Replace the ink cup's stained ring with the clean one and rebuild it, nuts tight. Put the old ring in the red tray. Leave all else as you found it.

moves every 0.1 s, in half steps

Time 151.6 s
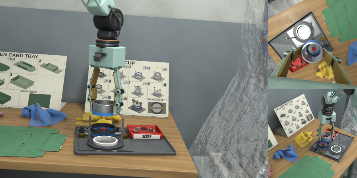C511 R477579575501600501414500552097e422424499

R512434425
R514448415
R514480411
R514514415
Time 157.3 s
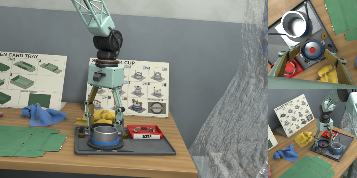C511 R476600581500600500414500552118e426437508

R500500500
R500500500500500500478
hold
R500500500
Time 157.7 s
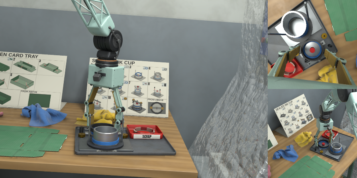C511 R476600581500600500414500552118e426437508

hold
hold
hold
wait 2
R500488500
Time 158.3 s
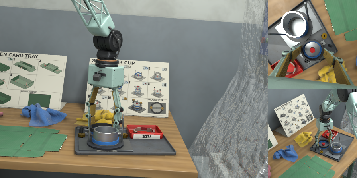C511 R476600581500600500414500552105e426437508

R500470500
R500442500
R500422498
R502408488
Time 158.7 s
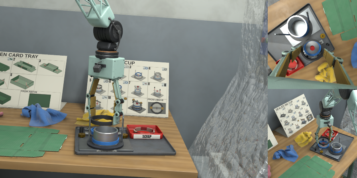C511 R476589581501600501414500552105e424431504

R504408474
R508418451
R511434431
R514456415
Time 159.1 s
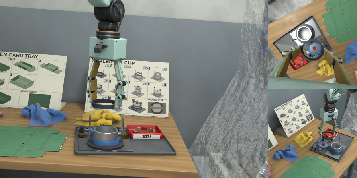C511 R477572571501600502414500552105e421417493

R515478407
R514514411
R512546427
R509572457
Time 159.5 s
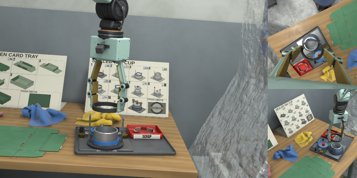C511 R480574553500600502414499552105e423411483

R503576482
R501562496
R500538500
R500514500
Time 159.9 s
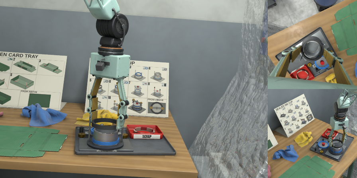C511 R480587550500600500414500552105e428417488

R500504500
hold
hold
R500506500
